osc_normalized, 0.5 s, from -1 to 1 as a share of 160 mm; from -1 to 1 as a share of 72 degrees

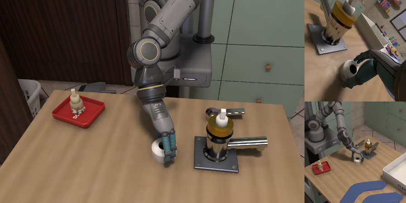R 554 62 29, 0 0 -100, 91 42 0, 67, tips 12 -1 105, 18 78 106, 3 80 106. Camera 985 105 516, -76 -12 -63, -14 99 -3

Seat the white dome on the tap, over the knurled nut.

[-0.001, -0.002, 0.030, 0.003, 0.000, -0.004, 0.05, 0.006, 0.120, -0.010, -0.003, -0.079, -0.006, 0.000, -0.053, -0.007]
